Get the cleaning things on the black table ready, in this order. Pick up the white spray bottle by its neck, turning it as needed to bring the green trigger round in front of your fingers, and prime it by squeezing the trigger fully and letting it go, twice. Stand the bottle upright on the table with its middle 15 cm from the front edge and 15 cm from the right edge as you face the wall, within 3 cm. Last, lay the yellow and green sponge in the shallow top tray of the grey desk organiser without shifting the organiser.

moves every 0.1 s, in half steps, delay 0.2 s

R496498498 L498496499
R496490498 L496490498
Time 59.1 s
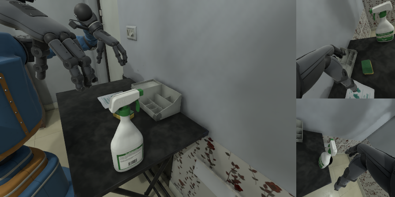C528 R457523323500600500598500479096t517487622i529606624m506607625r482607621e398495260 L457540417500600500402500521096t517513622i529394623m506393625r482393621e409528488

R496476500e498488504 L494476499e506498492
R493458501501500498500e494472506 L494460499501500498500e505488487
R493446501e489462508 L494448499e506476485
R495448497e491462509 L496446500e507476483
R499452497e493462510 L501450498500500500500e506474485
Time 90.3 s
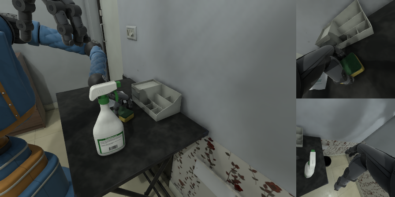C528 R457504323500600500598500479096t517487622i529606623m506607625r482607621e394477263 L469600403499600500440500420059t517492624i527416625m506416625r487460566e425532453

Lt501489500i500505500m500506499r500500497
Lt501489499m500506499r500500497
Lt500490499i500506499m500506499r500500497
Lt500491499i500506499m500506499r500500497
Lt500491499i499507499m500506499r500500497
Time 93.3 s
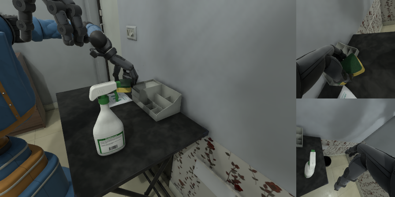C528 R457504323500600500598500479096t517487622i529606623m506607625r482607621e394477263 L473564410500600501400500502047t517486624i526423625m506423625r487459561e412510481

Lt500492499i500504500m500504499
Lt500490499r500499498
L496498498
Lt500493499r500499498
Lt501495499i500503499m500503499
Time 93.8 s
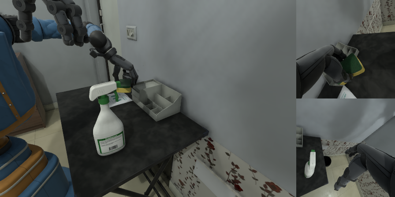C528 R457504323500600500598500479096t517487622i529606623m506607625r482607621e394477263 L473564410500600501400500502045t517485624i526424625m506424625r487459562e412510481

Li500502499
L502496505500504500500t500497500m500502500r500501501
L509494516500514500500r500501502
L517494527500524500500t500494500m500503499
L520494535500530500500t501491500i500504500m500504499
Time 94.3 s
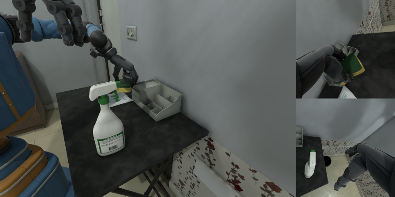C528 R457504323500600500598500479096t517487622i529606624m506607625r482607621e394477263 L474564411500600501400500505047t517487623i526423624m506423625r487459561e412510481

L524494540500532500500t501489499i500505500m500505499r500499498
L526494541500534500500e483490516
L526492541500536500500t500493499i500503500m500503499r500499497
L525492543500536500500t500495500r500500499
L526492541500534500500t500496500r500500501
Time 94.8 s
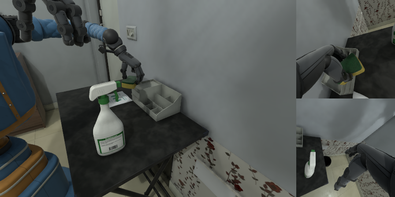C528 R457504323500600500598500479096t517487622i529606623m506607625r482607621e394477263 L481563421499600501406499534043t517484624i526424625m506424625r487458560e406509487

L526492541500534500500t500497500i500502500m500502500r500501502
L526492541501536498500r500501503
L526494541501536498500t501496500
L525496543500534500500r500500502
L527498542500534500500m500502499r500500502
